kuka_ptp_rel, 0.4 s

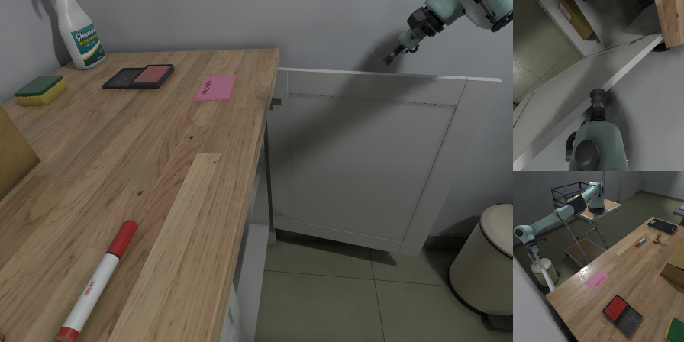R joints 57 85 -63 77 -72 -91 156, 430 -764 903, 62 -3 -78, 72 -38 58, 40. Camera 620 -4 1199, 15 -75 -65, -99 -14 -8

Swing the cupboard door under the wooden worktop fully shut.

PTP_REL {A1 7.37, A2 3.17, A3 -3.18, A4 -14.50, A5 -4.06, A6 3.12, A7 4.20}
